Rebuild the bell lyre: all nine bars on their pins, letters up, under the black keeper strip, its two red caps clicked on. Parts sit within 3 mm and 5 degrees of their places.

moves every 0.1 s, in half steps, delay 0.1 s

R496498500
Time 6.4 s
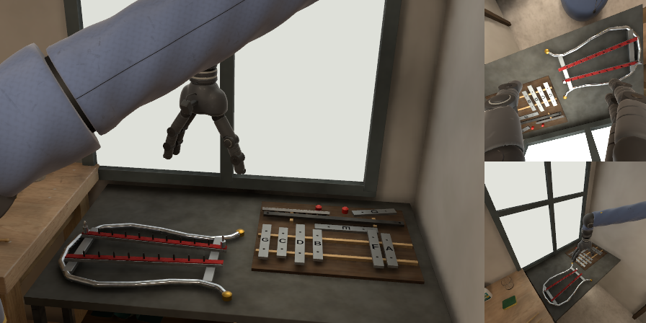C525 R483632531500600500412500548153t500408677i515590678m485590678e532512441

B502498505
B508492518
R498498500 B516485535
B523479550
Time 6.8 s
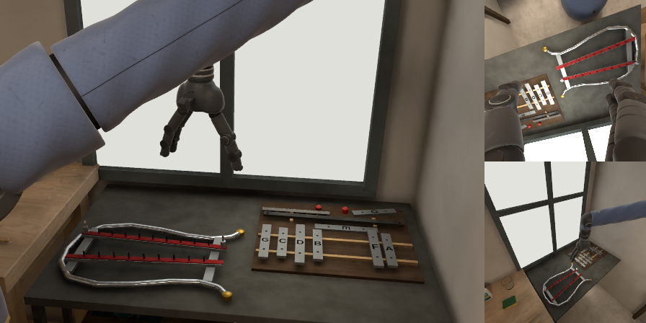C525 R481632534500600500411500546153t500408677i515590678m485590678e533512445

B528474561
B531471568
B531471569
B529473564
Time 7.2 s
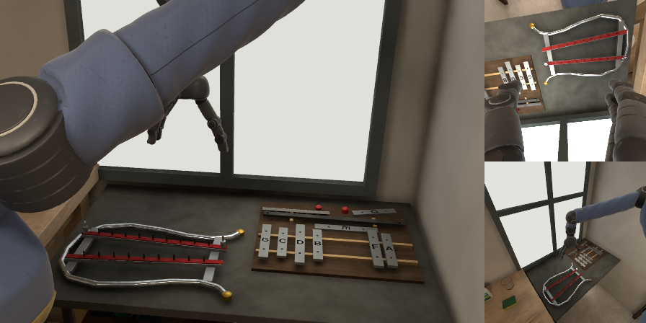C525 R469633562500600499404500528153t500408677i515590678m485590678e536512479

B525477554
B518483540
B511491523
hold
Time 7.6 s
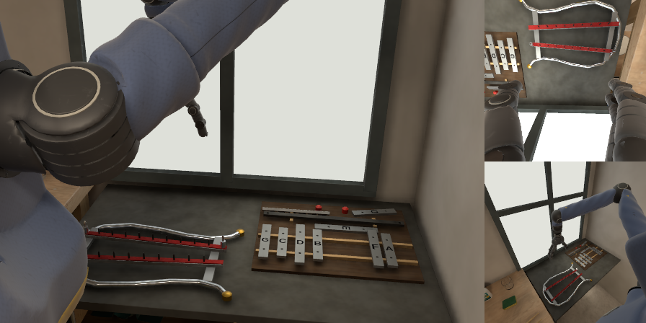C525 R456633580500600499401500514153t500408677i515590678m485590678e533511511

hold
hold
hold
hold
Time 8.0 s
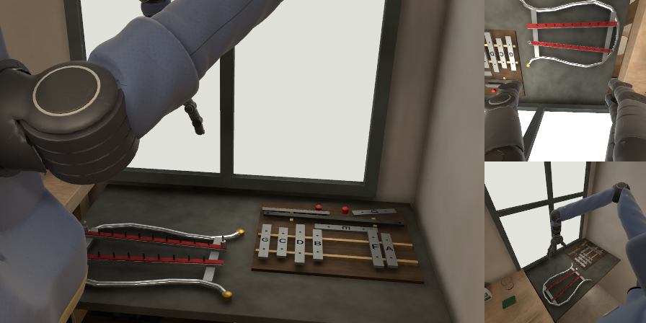C525 R454632580500600500401500514153t500408677i515590678m485590678e533511514

hold
hold
hold
R512508493t500504500i500496500m500496500
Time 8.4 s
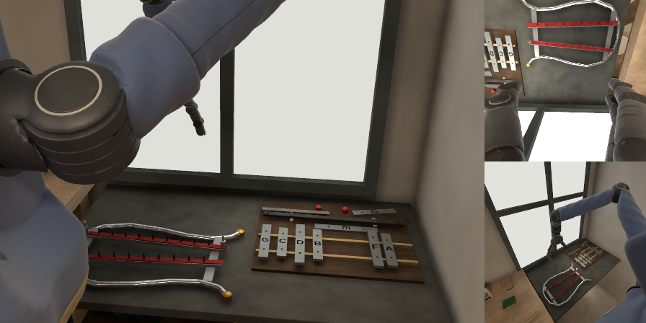C525 R455633581500600499401500514153t500408677i515590678m485590678e533512514

R533522489t500512500i500488500m500488500
R557538485
R575548479t500510499i500490499m500490499e551534468
R585558476t500508499i500490499m500490499e558538463
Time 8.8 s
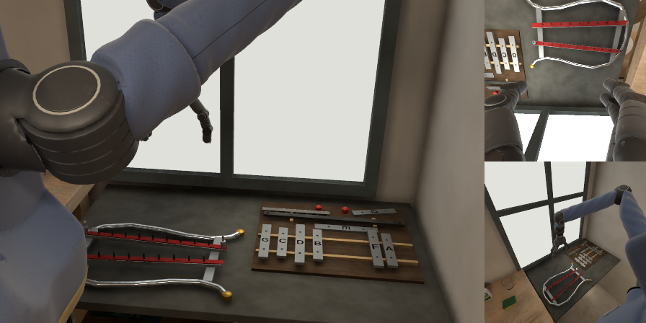C525 R462637579500600500401500514139t500418677i515580679m485580679e538515511

R589560476t500507500i500489500m500489500e560542459
R589560474t500506500i500488500m500488500e558546457
R591562474500498498500t500506500i500487500m500487500e558548455
R591560476t500507500i500488500m500488500e554546454
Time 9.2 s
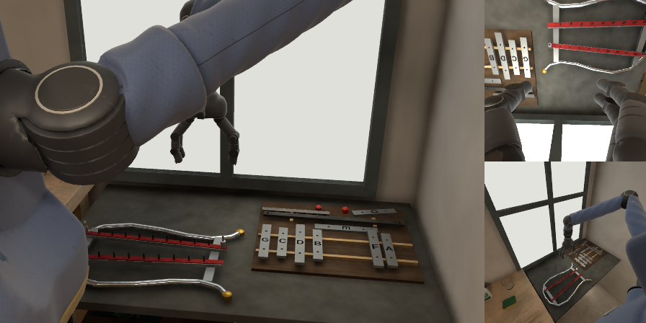C525 R483652574500600499401500514116t500428677i515566678m485566678e550523502

R591562476t500508500i500488500m500488500e558562453
R589560476t500508500i500488500m500488500e562576447
R591562474t500509500i500488500m500488500e554570448
R591562474502498500500t500509500i500488500m500488500e546554446
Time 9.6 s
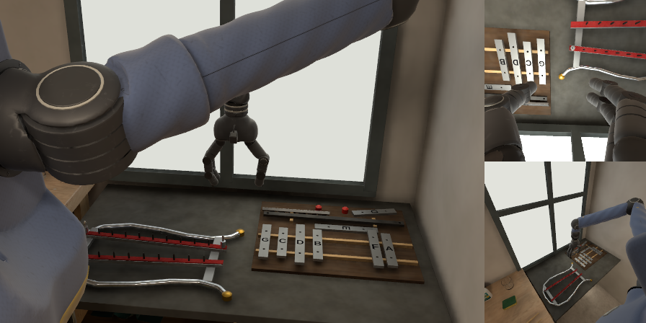C525 R503666569500600499401500513092t500437677i515551678m485551678e562536492

R589560476t500510500i500488500m500488500e547562442
R589560476t500510500i500488500m500488500e543564444
R591562474t500510500i500488500m500488500
R591560476t500512500i500488500m500488500e530554451
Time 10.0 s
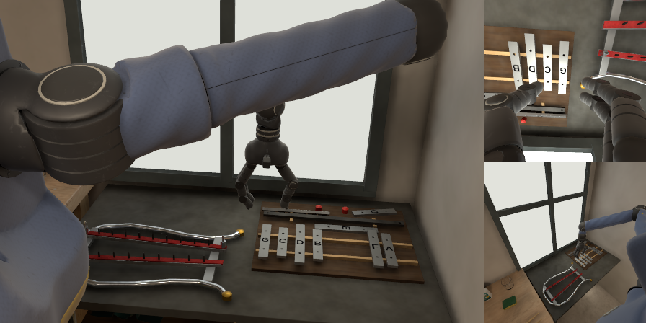C525 R522679564499600500401499512066t500449677i515537678m485537678e572548480

R587558476t500512500i500488500m500488500e530564449
R573552479t500512500i500495500m500495500e522548461
R559544483t500512500i500495500m500495500e513530475
R535534490t500512500i500497500m500497500
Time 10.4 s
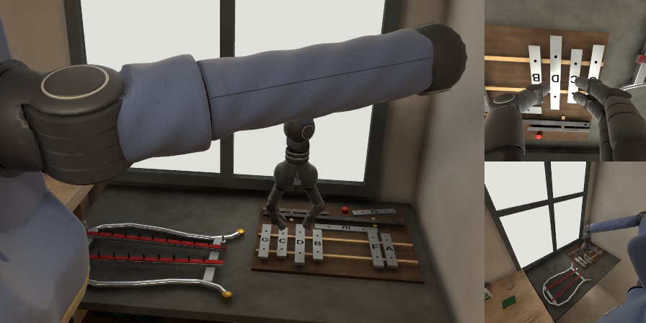C525 R540692560499600500401499512041t500463677i515526678m485526678e578558470

R518524493t500505500i500499500m500499500
R508512494t500505499i500494499m500494499
Rt500503500i500499500m500499500
R498496500502498498500t500506499i500496499m500496499
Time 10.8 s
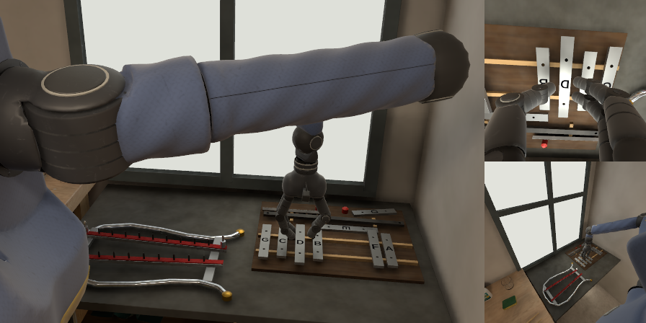C525 R544697558499600500401500512029t500471676i515522678m485522678e579561468

Rt500512496i500492497m500492497
Rt500501500i500499500m500499500
Rt500499501i500503501m500503501
hold
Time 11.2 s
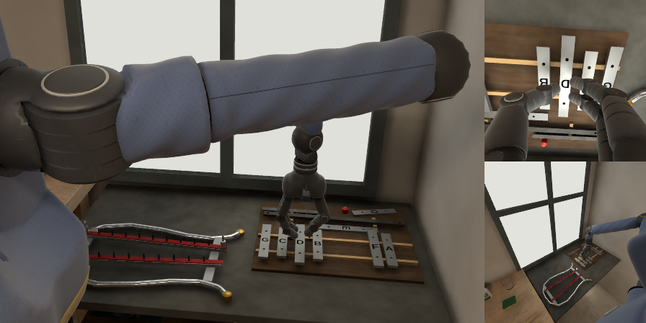C525 R544697559500600500401500511017t500479675i515518677m485518677e579561468

hold
hold
R496496498
R494492498
hold
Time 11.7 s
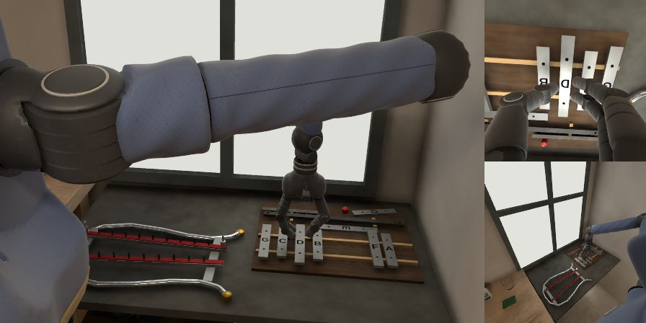C525 R544697559500600500401500511024t500476676i515522678m485522678e579561468

hold
hold
R502510498500502506500
R504524498499502514500
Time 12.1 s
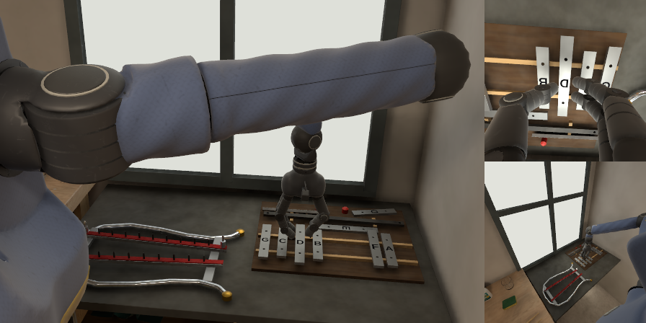C525 R544696559500600500401500511024t500476676i515522678m485522678e579561468

R504528498499500514500
R502524498502500508500
R498520498502500504500
R498516498
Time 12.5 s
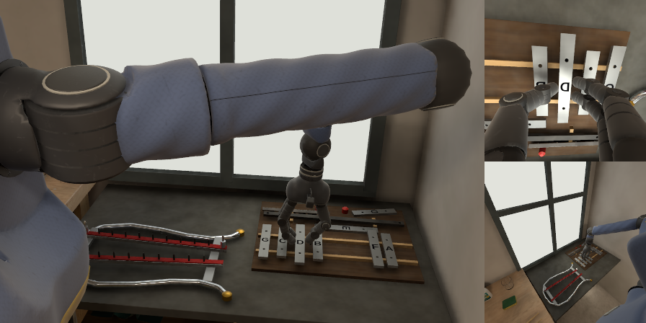C525 R545702559492600500401492512024t500476676i515522678m485522678e579564467

hold
hold
R498498498
hold
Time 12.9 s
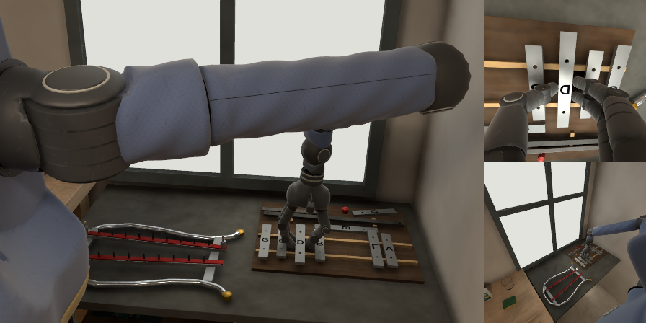C525 R545704559491600500401491512024t500476676i515522678m485523678e579565467

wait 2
Ri500495500m500495500
hold
Ri500499500m500499500
Rt500509497i500496498m500496498
